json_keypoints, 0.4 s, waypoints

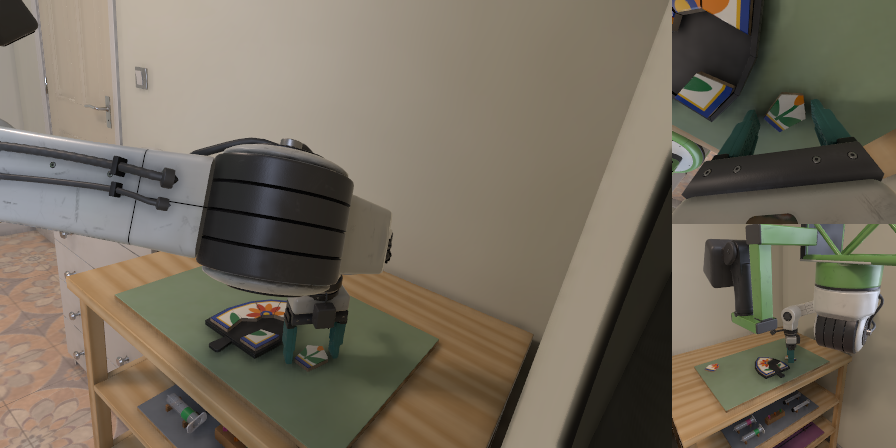R 744 -221 831, 0 0 -100, 79 -62 0, 73. Base. Camera 263 -511 1270, 82 47 -33, 54 -83 14
{"arm": {"points": [743.4, -221.1, 951.2, 707.5, -192.4, 831.0, 780.4, -249.8, 831.3]}, "base": [0.0, 0.0, 0.000]}

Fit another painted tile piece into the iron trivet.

{"arm": {"points": [742.8, -221.7, 950.7, 714.8, -199.2, 830.5, 772.0, -244.3, 830.8]}, "base": [0.0, 0.1, 0.000]}
